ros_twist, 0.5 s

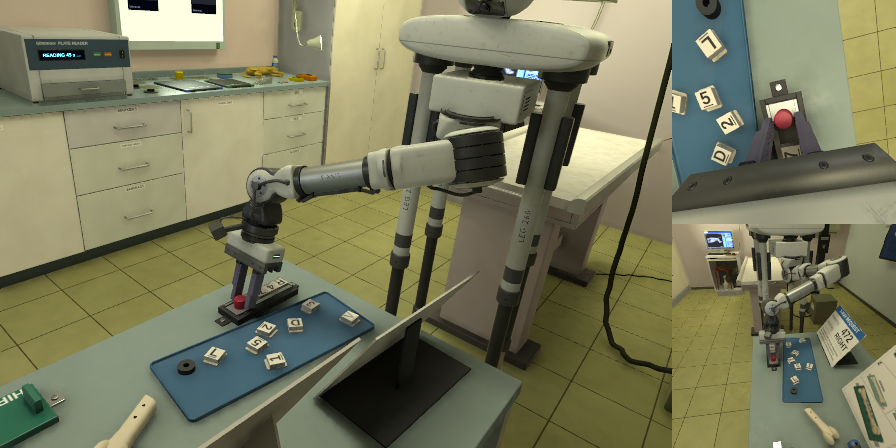R 711 -241 33, 27 -5 -96, -15 -99 0, 30. Camera 1306 279 552, -80 -44 -41, -52 85 8

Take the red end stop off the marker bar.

twist: {linear: {x: 0.019, y: -0.004, z: 0.001}, angular: {x: 0.07, y: 0.48, z: 0.00}}
gripper: {position: 0.030}
